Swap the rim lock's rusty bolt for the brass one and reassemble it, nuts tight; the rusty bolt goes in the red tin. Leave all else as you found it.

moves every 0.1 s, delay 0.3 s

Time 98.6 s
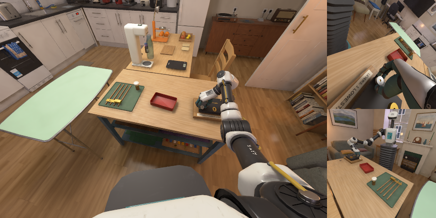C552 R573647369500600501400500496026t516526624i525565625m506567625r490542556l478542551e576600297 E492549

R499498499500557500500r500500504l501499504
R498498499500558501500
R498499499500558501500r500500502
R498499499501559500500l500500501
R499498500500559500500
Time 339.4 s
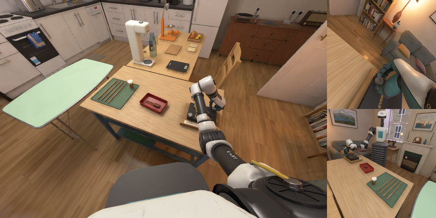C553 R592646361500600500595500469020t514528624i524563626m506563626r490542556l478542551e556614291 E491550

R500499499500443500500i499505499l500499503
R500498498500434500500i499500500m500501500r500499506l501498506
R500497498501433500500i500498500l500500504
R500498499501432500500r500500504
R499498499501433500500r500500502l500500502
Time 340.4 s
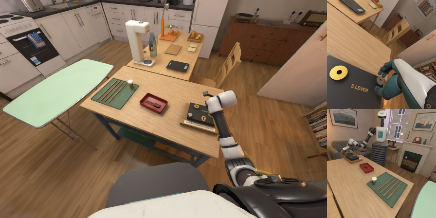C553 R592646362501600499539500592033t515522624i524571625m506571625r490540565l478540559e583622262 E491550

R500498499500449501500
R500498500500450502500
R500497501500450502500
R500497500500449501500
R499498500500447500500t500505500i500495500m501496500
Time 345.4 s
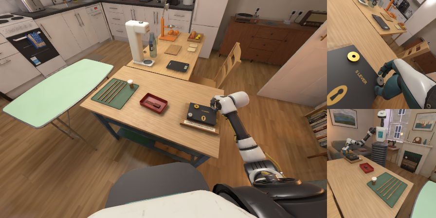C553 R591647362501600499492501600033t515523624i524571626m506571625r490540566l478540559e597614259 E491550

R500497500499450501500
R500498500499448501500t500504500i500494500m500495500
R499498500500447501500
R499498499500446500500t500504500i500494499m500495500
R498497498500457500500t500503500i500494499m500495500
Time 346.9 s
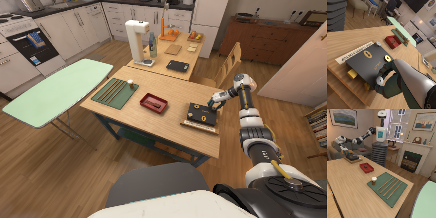C553 R592646362501600499402501522020t515528624i524563625m507563625r490540564l479539558e594602284 E491550

R498498499501551500500m500492497r500500497l500500498
R498498499501552500500l500500498
R498498499501552500500r500501497l500501498
R498498499500554500500
R498498499500557500500
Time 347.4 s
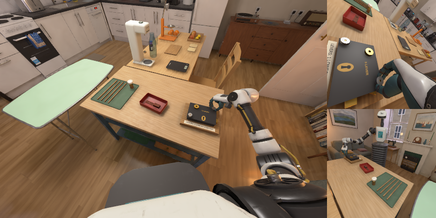C553 R591646362501600499445501584019t514528624i524562625m506563625r490540560l479539555e603607262 E491550

R498498499500561499500t504513496r499501499l500501499
R498498499500565499500
R498498499500566499500
R498498499500568499500r500502499l500501499
R498498499499568499500
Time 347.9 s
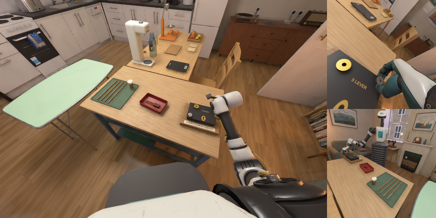C553 R592646362499600500540501592019t514529624i524562625m506563625r490541557l479541552e584621262 E491550

R497498499499568499500
R497497500499564499500t503509498i499495499m500494498
R498497499500543499500t501503499i500498499m500498499
R498497499500520499500t500499500i500501500m500501500r500499500
R498498499t500497500i500503500m500503500
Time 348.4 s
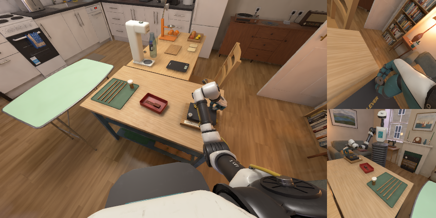C553 R592647362499600500599501517019t515529624i524562625m506563625r490543556l478542551e560620283 E491550

R498498499499497500500t500495500i500505500m500504500
R499499499500475500500t500495500i500506500m500506499r500500503l500500503
R499499499500452500500t500497500i500505500r500499503l500499503
R500499498500437500500r500498507l501498506
R500497498500433500500m500500501r500499505l500499503
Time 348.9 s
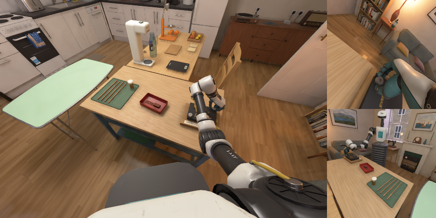C553 R592646362500600500595500469026t515526624i524566625m506567626r490542556l478542551e556614291 E491550

R500497499500432500500m500499500r500500504
R499498499500433500500i500499500r500500502l500500502
R499498500501435500500r500500502
R499498499501437501500r500500502
R499497499500440501500l500500501
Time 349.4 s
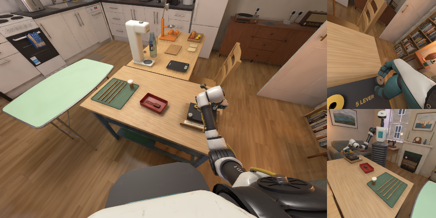C553 R592647362500600499587500550033t515523624i524571625m506571626r490540563l478540556e569624271 E491550

R499498499500444501500
R499498500500447501500
R500498500500448501500l501499501
R500497500500450501500
R500497500500450501500
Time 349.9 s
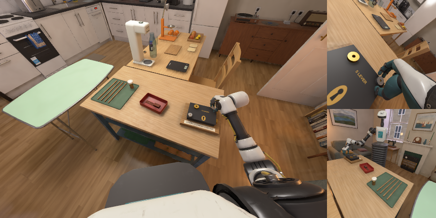C553 R591647362501600499492501600032t515523624i524570625m506570625r490541566l478540558e597614260 E491550

R500498500499449501500
R500498500499448501500t500504500i500495500m500496500
R499498500500447501500
R499497499500447500500i500495500m500496500
R498497498500457500500t500503500i500495500m500496500
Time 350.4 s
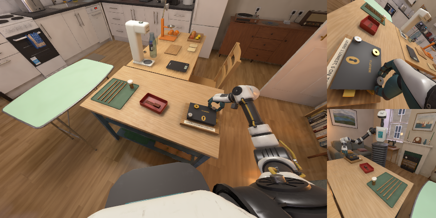C553 R592647362501600500420501561032t515523624i524570625m506570625r490541566l479539559e601605271 E491550

R497497498500475500500i500495500m500496500
Rt500499500i500495500m500496500
Ri499500500m500496500
Rm500496500
Rm500495500
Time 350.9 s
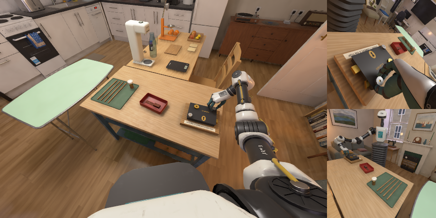C553 R591646361500600500400500492022t515526624i524563626m506564625r490541566l479539559e588598293 E491550

Rt500505499i500496499m500499499
R500498498t500509498i500494498m500498498r500500497l500500498
hold
Rt501509499i499494499m500496499r500500497l501500497
R500498498m500496499r500500497
Rr500500497l501501498
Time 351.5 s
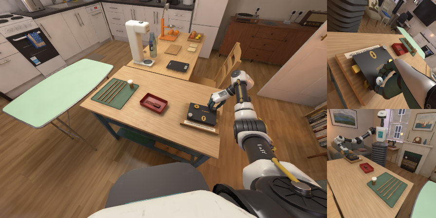C553 R591646362500600500400500491020t515526624i524562625m506561625r490541565l479539559e587598294 E491550

Rt501509498i499493498m500495498r500500497l500500498
R500499498500503500500t502511497i499492497m500494497r500500497l500500498
R501499498500520499500t502513496l500500498
R501499498500539499500r500501497l500501498
R501498497500550500500l500501498
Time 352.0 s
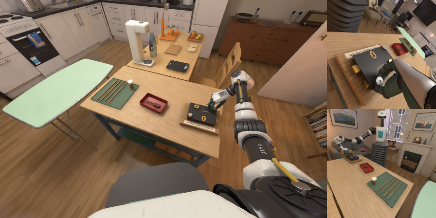C553 R591646362500600500400500491019t515527624i524562626m506561625r490540561l479540555e587598294 E491550

R500498497500553501500i498491497m499493497
R499498497500553501500t503511497m499492497r499501499l500501499
R499498498501553500500
R499498498501551500500
R498498498501550500500t504511497i498490497r500502499
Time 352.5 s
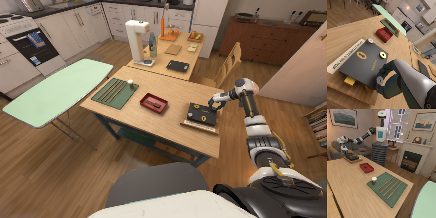C553 R592646362501600500411501546019t514528624i524562626m507562625r491541557l479541552e599604276 E491550

R498498498500552500500
R498498498500553500500
R498498498500557500500
R498498498501560499500
R498498498500563499500
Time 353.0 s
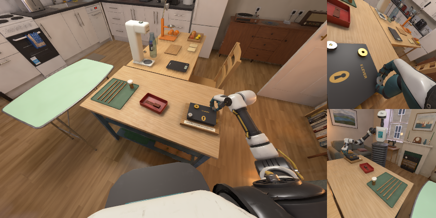C553 R592646362500600499475501597019t514528624i524562626m506561625r490543556l478541551e601610260 E491550

R498498498500565499500
R498498498500568500500
R497498498500568499500
R497498499500568499500
R497498499500568499500
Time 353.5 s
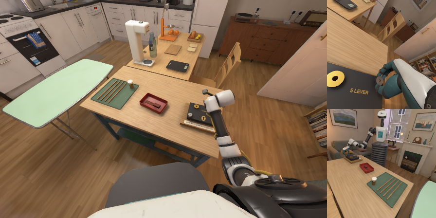C553 R592647362500600500567500574018t516528624i524562626m506561625r490543556l478541551e574624267 E491550

R497498499500555500500t501506499i499495499m500497499
R497498499500532500500t501500500i500501500m500500501
Rt500498500i500502500m500502500
Rt501496500i500504500m500504500
R498498500500486500500t500494500i500508500m500509499r500499502l500499502
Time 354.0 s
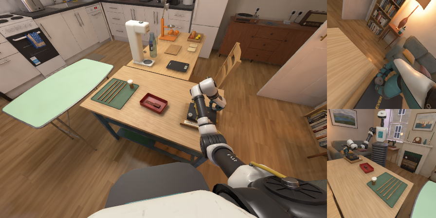C553 R592647361500600500597500477019t515527624i524562626m506560625r490543556l478541551e557616289 E491550

R499499500500463500500t500497500i500508499m500509499r500496504l500499504
R500499499500443500500t499500500i500504499m500505500r500499505l500499503
R500498498500434500500r500499503l501499505
R500497498500433500500r500501504
R500498499500433500500l501499504
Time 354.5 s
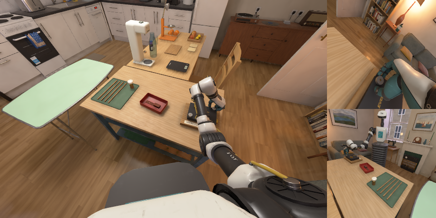C553 R592647361500600500598500478031t516522624i524569626m506568625r490543557l478541552e557617287 E491550

R499498500501434500500r500500503l500500502
R498498500501436500500
R498497499500439501500r500500502
R499497499500442501500r500499501
R499497499500445501500r500499501
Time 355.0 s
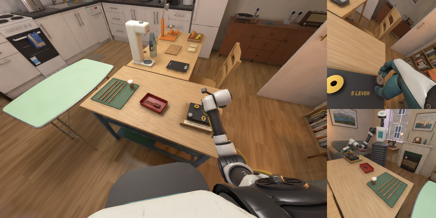C553 R592647362500600499566501575033t515523624i524571625m506571625r490541563l479539559e578624265 E491550

R499498499500448501500
R500498500500449501500
R500498500500450502500
R500497500500450502500
R500497500500449501500
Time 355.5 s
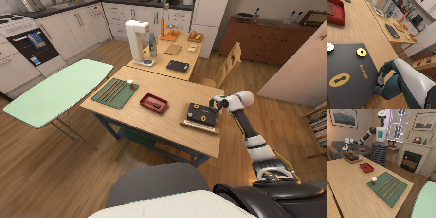C553 R591647361502600499467501594033t515523624i524571625m506571625r490540566l478539559e601610260 E491550

R499498500500447500500t500504500i500496500m500495500
R499498500500447500500
R498497500500449500500m500495500
R498497499499465500500t500503500i500496500m500495500
Rt500503500m500495500
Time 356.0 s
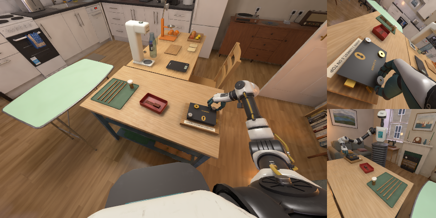C553 R592647361501600500408501538031t515524624i524570625m506570625r490540566l478539559e598603278 E491550

Rt500499500i500496500m500495500
R500498497500503499500i500496500m500500499
R500499498500520499500i500496500m500500499
R501499498500539499500i500496500
R501498498501551500500t500504500i499500500m500498500
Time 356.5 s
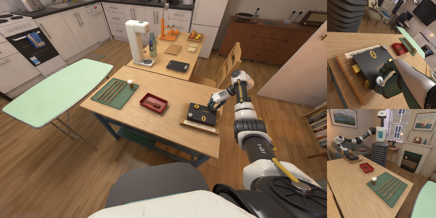C553 R592647361500600500400500491022t515527624i524565625m506563626r490540566l478539559e587597294 E491550

R500497498501553500500t501509499i498497499m500495499r500500498l501500499
R499498499501552500500t501514497i498494498m500492497r500500497l501500497
R499498500501552500500m500490496r500500497
R499498500501551501500i499493498r500500497l501500497
R499498499501551500500r500500497
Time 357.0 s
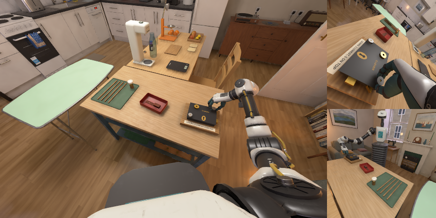C553 R592647361501600499412501547021t515528624i524563626m506565626r490540565l479539559e599604275 E491550

R499498499501551500500t501510497m499492497r500500497l500500498
R499498499501553500500r500500497l500500498
R499498499501556500500l500500498
R500498500500559499500r500501498l500501498
R500498499500562499500t500510497m500491497l500501498
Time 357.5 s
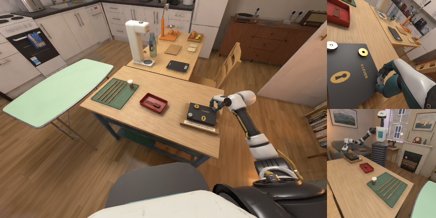C553 R592647361500600499476501597019t515530624i524563625m506564626r490540560l479540555e601611259 E491550

R500498499500564499500r499501498
R500498498500567499500t499509497i498494498m500493497r499501499l500501499
R500498498499568499500t499510497
R499498498499567499500t499511497i498493498m500492497r500502499l500501499
R499498498499567499500
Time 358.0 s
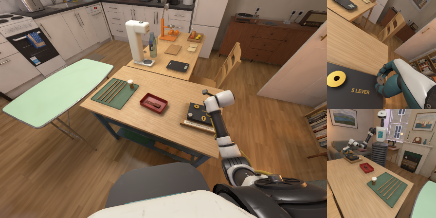C553 R592647362499600500567500574019t516529624i524563625m506563626r490541557l479541552e575624266 E491550

R499497498499555499500t500505499i499496499m500496499r500501500
R499497497499532500500t501500500i500499500m500499500r500499501l500500501
R499498497t500498500i500502500m500502500
Rt500496500i500504500m500504500
R499498499500486500500t499494500i499507499m500507499r500499502l501499502
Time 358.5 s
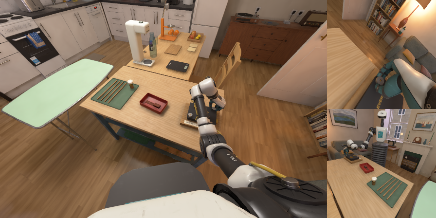C553 R592647361500600500597500477019t516529624i524563626m506564626r490543556l478542551e557616289 E491550

R500499500500463500500t499496500m500505499l501498503
R501500499500443500500i500503500r500499506l501497504
R501499498500435500500l501498503
R500497499500434500500r500499503l501499503
R500497499500433500500i500499500r500500502l500500502
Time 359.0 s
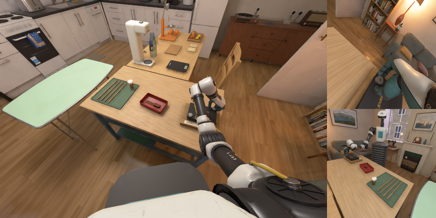C553 R592647361500600500599500486032t516523624i524570625m506570625r490541559l478541553e557617287 E491550

R499498500500435500500r500500502
R499498499501436500500r500500502l500500502
R498498500501439501500r500500502
R499498499500442501500
R499498500500444501500l500501501
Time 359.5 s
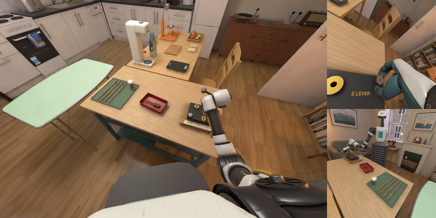C553 R592647361501600499559500581033t515523624i524571625m506571625r490540564l479539558e577624265 E491550

R499497499500447502500
R500497500500450502500
R500497500500451501500
R500497500500450501500
R500497500500449501500i500499500
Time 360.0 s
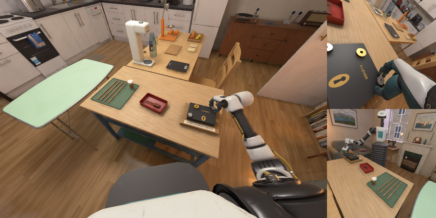C553 R591647361501600500468501595033t515523624i524570625m506571625r490540566l478539560e601610260 E491550

R500498500500448501500t500504500i500495500m500496500
R499498500500446500500i500495500
R498497499500451500500i500495500m500496500
R497497499500469500500t500503500i500494500m500496500
Ri500495500m500496500
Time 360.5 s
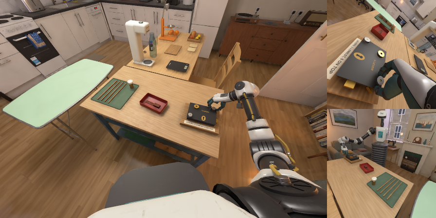C553 R592647362500600500409500541031t515524624i524569625m506570625r490540566l478539560e598604277 E491550

R500498497500498499500t499499500i500494500m500496500
Ri500499499m500496500
Rm500498500
R500499499500514499500t500506499i499496499m500499499r500500499l500500499
R501499499500534499500t501511498i499493499m500497498r500500497l501500497
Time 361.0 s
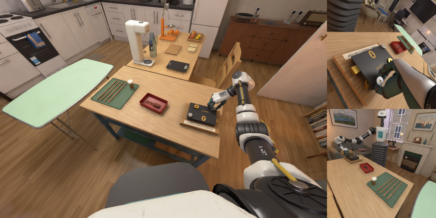C553 R592647361500600500400500496022t516526624i524562626m506563625r490540566l478539560e589599291 E491550

R501498498500549500500t500509499
R500498498500553500500t501509498i499493498m500495498r500500497l501501497
R499498499500553500500t502509498i498492498m500493498r500500497l501500498
R499498499501553500500t503510497i498491497m500492497r500500497l500500498
R499498499501552500500t503511497m500491497r500500497l500500498
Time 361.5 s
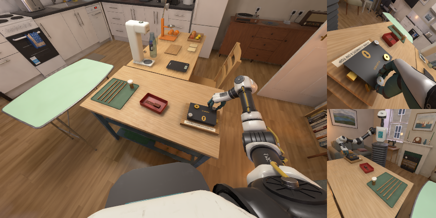C553 R592647361501600500403501522019t515528624i524561626m506563625r490540564l479539558e596603280 E491550

R500498498501552500500r500500497l500500498
R500498498501553500500m499492497l500501498
R499498498501554499500r500501498l500501498
R499498498501557499500
R499498498500560499500
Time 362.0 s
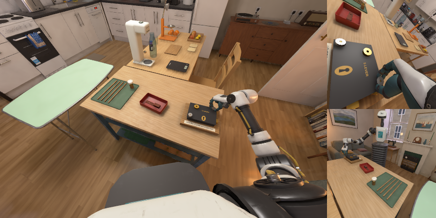C553 R591647362500600499461501592018t514529624i524560626m507563625r490540559l479540554e603608261 E491550

R499498498500564499500t503511497i498491497r499501499l500501499
R499498498500565499500
R499498498500567499500
R499498498499567499500i498490497r500501499
R498498498499566499500
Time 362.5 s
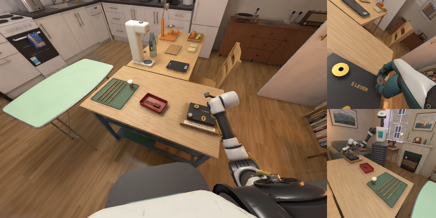C553 R592647362500600500542500591018t515529624i525561626m506563625r491541558l479541552e580623263 E491550

R498498498499565499500
R498497498500548499500
R498497498500526499500
hold
hold
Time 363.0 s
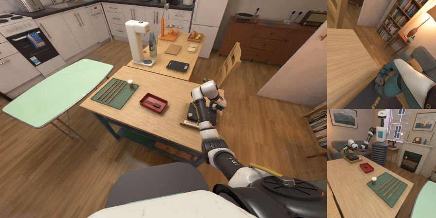C553 R592647362500600500600500495018t516528624i525560626m506563625r490542556l478542551e558619285 E491550

hold
Rt501508498i498494498m500496498r500501500
Rt500502500i500498500m500499500r500501500
Rt500498500i500501500m500502500r500499500
R498498499500496501500t500496500i500503500m500503500r500499500
R498498499500476501500t500493500i500508499m500507500r500499501l500500501
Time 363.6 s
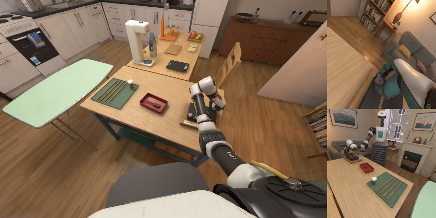C553 R592647361501600500596499473019t516528624i524561626m506563625r490542556l478542551e556615289 E491550

R499499499500453500500t499496500i500510499m500507500r500499504l501498503
R500499498500437500500t499499500i499508499m500504500l500499503
R500498498500434500500i499502500r500499507l500498505
R500497499500433500500l500499504
R499498500501434500500r500500504l501499504
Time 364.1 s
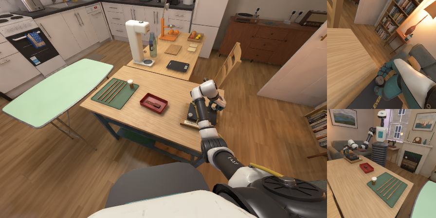C553 R592647361500600500599500512034t516522624i525571625m506571626r490541559l479541553e559619283 E491550

R499498500501435500500r500500502
R499498499500438501500
R499497499500442501500l500500501
R499497499500445501500
R499498499500447501500
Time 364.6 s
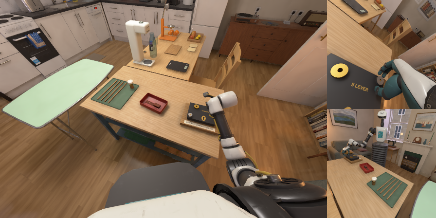C553 R592647362501600499536500593033t515523624i524571626m506571626r490540565l479539559e581623263 E491550

R500498500500449501500
R500497500500450501500
R500497500500450501500
R500497500500449501500
R500498500500447501500t500504500i500494500m500495500
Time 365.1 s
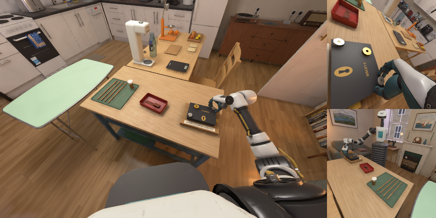C553 R591647361501600499450501587033t515523624i524571626m506571626r490540566l479539560e602609261 E491550

R499498500500447501500
R498498500500447500500t500504500i500494500m500495500
R498497499500458500500t500503500i500494500m500494500
R498497498499477500500t500503500i500494500m500495500
Rt500499500i500494500m500494500
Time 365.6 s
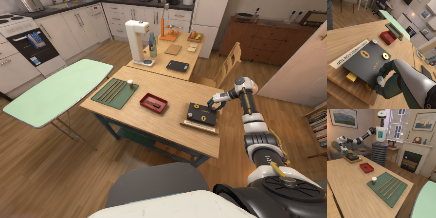C553 R592647362500600500404500528026t515526624i524567626m506567626r490540566l479539560e595603281 E491550

Ri499499499m500494500
Rt500503500i499496499m500499500
Rt501510498i499494498m500498498r500500499l500500499
R500498498500501499500t501516496i499491497m500495496r500500497l501500497
Rt502519495i498489497m500492496
